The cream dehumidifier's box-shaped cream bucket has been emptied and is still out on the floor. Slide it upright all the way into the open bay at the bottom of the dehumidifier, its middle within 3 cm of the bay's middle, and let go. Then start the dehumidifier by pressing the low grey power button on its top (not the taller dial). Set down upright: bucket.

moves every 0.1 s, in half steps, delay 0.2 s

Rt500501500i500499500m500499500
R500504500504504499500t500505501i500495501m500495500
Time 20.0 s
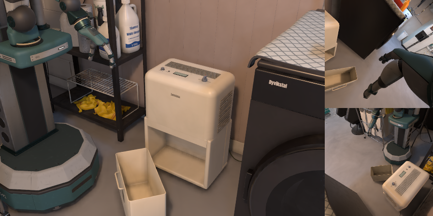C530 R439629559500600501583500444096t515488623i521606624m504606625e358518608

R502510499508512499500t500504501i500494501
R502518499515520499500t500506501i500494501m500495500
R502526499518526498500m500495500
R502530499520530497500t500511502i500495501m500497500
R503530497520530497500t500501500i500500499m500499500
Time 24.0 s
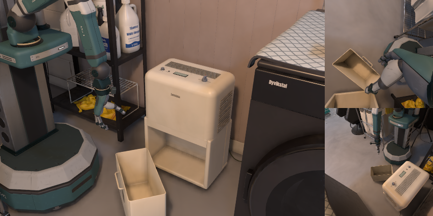C530 R445699564557580519424560475086t515496624i521597625m504597625e411557579

hold
R500502500
R500508500e500508500
R500518500e498518501
R500528500e498528501
R500536500e500536500
R500544500e501544497
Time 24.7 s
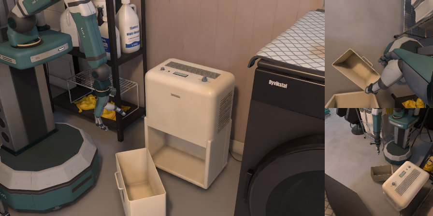C530 R445702564557580519424560475086t515496624i521597625m504597625e411561579

R500552500e503552497
R500554500e503552497
R500546500e502546499
R500542500e500542500
R500540500e500542500
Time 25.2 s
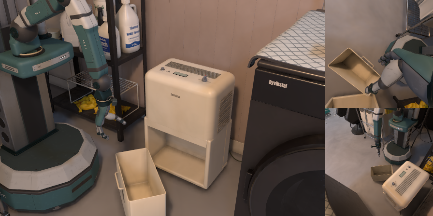C530 R445715564557580519424560475086t515496624i521597625m504597625e412573579

R500540500e498540501
R499540498e498540501
R500544500e500544500
R500544500e502544499
R500538500e500538500
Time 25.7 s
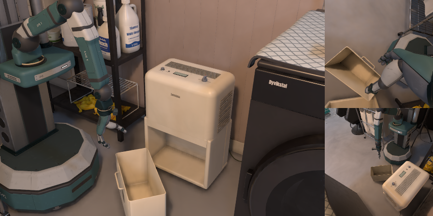C530 R445726564557580519424560475086t515496624i521597625m504597625e412585579

R500536500e498536501
R500540500e500540500
R500542500e500540500
R500542500e500542500
R500542500e500542500
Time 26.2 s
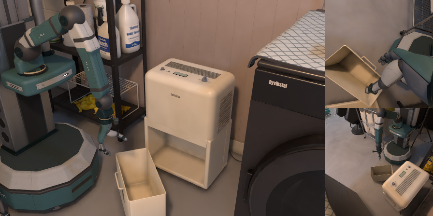C530 R445737564557580519424560475086t515496624i521597625m504597625e412595579

R500538500e498540501
R500540500e498540501
R500544500e500544500
R500544500e500544500
R500542500e500542500
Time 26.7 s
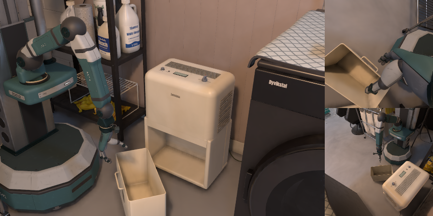C530 R445748564557580519424560475086t515496624i521597625m504597625e412607579

R500540500e500540500
R500540500e500540500
R500536500e498538501
R500530500e494532502
R500520500e494522502
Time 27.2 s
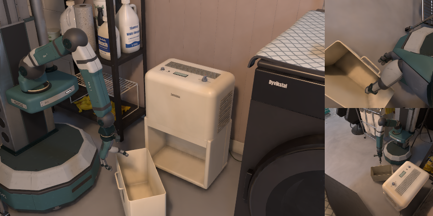C530 R445759564557580519424560475086t515496624i521597625m504597625e411617579

hold
hold
hold
hold
hold
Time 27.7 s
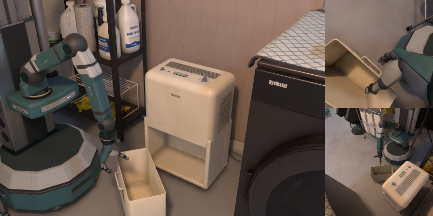C530 R446763564557580519424560475086t515496624i521597625m504597625e411620579

R496524499t500506500i500494500m500495500
R491546499500498500500
R489560498t500506500i500494500m500495500
R490564497t500505500i500494500m500495500
R501566502t500506500i500494500m500495500
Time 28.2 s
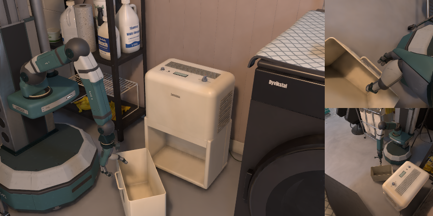C530 R444771563557580519424560475075t515502624i521591625m504593625e414627577

R515562505i500494500m500495500
R522552507t500505500i500494500m500495500
R526542508t500505500i500495500m500495500
R524532508t500505500i500495500m500495500
R519524506t500505500i500495500m500495500
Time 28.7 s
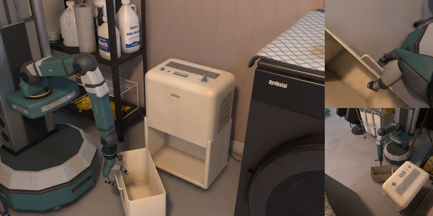C530 R448786565557580519424560475060t515509624i521582625m504585625e420641576

R510512503t500504500i500495500m500495500
R503504501t500504500i500495500m500495500
Rt500504500i500495500m500495500
Rt500504500i500495500m500495500
Rt500504500i500495500m500495500
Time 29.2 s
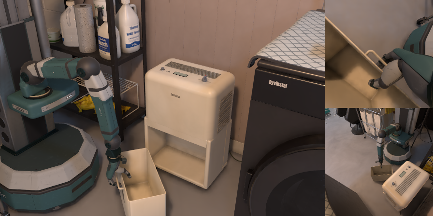C530 R450789565557580519424560475046t515516624i521575625m504578625e421644577

Rt500504500i500499500m500495500
Rt500504500i500501500m500495500
Rt500504500m500495500
Rt500504500m500499500
Rt500504500
Rt500504500m500500499
Rt500504500
